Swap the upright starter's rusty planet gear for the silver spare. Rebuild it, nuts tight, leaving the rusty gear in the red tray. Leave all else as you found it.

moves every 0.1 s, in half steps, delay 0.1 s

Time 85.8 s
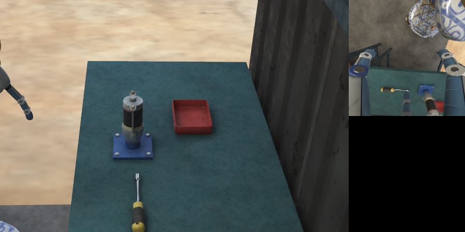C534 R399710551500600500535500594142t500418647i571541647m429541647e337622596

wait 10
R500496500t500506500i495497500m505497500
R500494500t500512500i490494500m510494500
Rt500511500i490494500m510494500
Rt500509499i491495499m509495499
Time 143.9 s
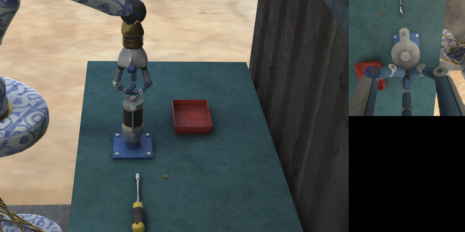C534 R481728615501599488412506547009t500488633i510506633m489506632e410634595

R500498500502616487500
R500498500502616487500
R500500500501616485500
R500500502501616485500i500499500m500500501
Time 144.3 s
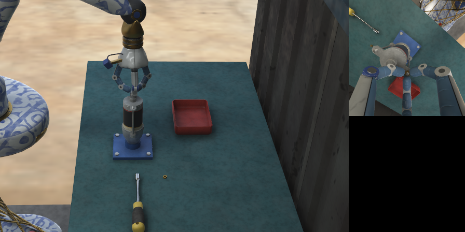C534 R481728615501599488491512599013t500486633i513508633m488507632e409633600

R500500500502616487500
R500500500502614487500
R500500500501614485500
R500498500501616485500
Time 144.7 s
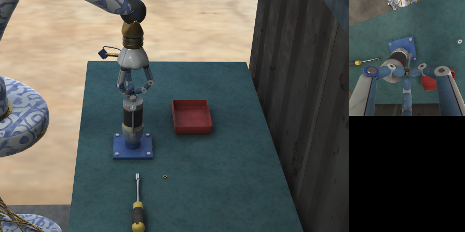C534 R481728615501599488571508570013t500486633i513507633m488507633e408632605

R500498500502616487500
R500500500502616487500
R500500500501616485500
R500500500501616485500
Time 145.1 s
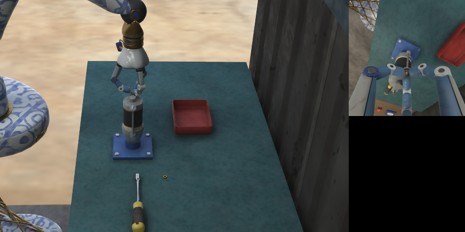C534 R481728615501599488600498491013t500486633i513507633m488507633e408631609

R500500498501616485500
R500500500502616487500
R498500500502616487500
R498500500501616485500
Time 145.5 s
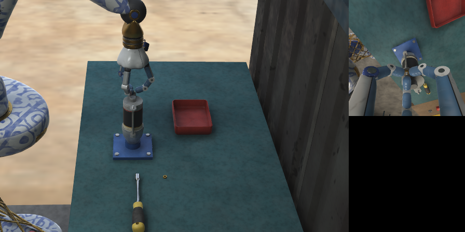C534 R481728615501599489556490418012t500486633i513507633m488507633e408631612

R500498500501616485500
R500498500502614487500e500500508
R500500500502616487500
R500502498501616485500
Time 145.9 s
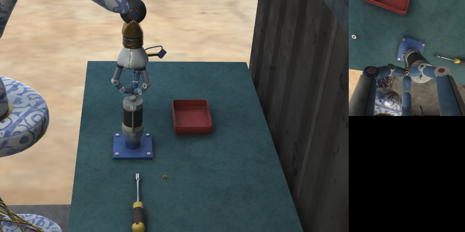C534 R481728615501599489472489405012t500486633i513507633m488507633e407631615

R500504500499614486500
R500504500500616488500
R500502500502608487500i500501500
R498502500500568492500
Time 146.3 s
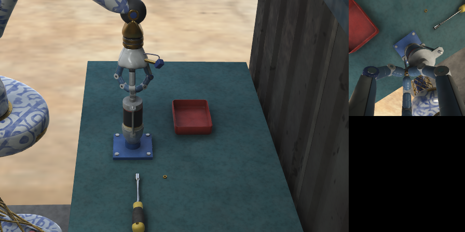C534 R482728615501599488409496459012t500486633i512505632m488507633e407631619

R498502500502524498500i500503500
Ri500501500
hold
Rt500503500i498498500m503498500
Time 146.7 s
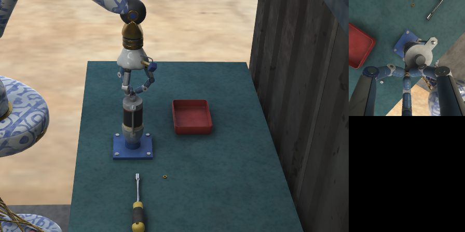C534 R481729615501599489402498479012t500486633i512508633m488507633e407631620

R500500500t500505500i496497500m505497500
Rt500505500i496497500
R500502500500498500500t500505500i495497500m501500500
Rt500501499i498499499m503498498
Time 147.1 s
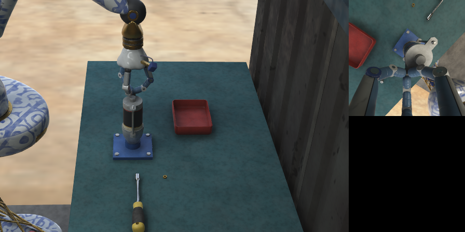C534 R481728615501599489402498478006t500489633i510505633m491505634e407631620

R500502498500498500500t500503497i495497496m506496495
R500502500498490502500
R500502500499452506500
R500502500500412510500
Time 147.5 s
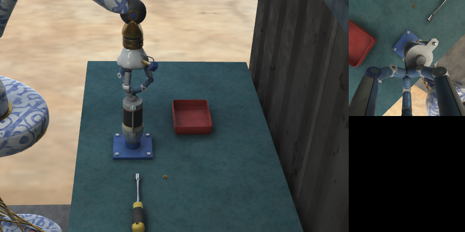C534 R481729615501599488404497471005t500490632i509505633m491506633e407631620

R500502498498390513500
R500504498498384513500
R500504500501382514500t500505497i496495496m506496496
R500502500501382514500i495494495m507496495
